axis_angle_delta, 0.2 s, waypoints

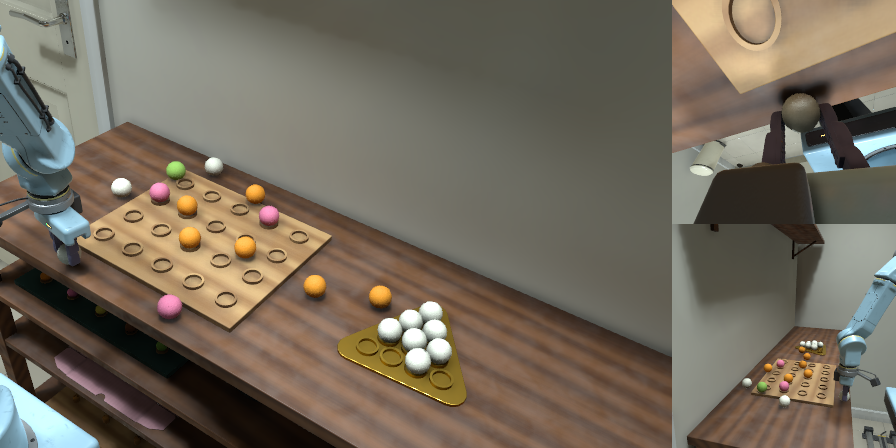R 377 184 32, 0 0 -100, -18 -98 0, 35. Base. Camera -147 -617 758, 71 38 -59, 52 -85 8

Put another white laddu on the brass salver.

position: 0.1 -0.6 2.7; rotation: 0.10 -0.87 0.49 0.1; gripper: 3.2
base: 0.0 0.0 0.0
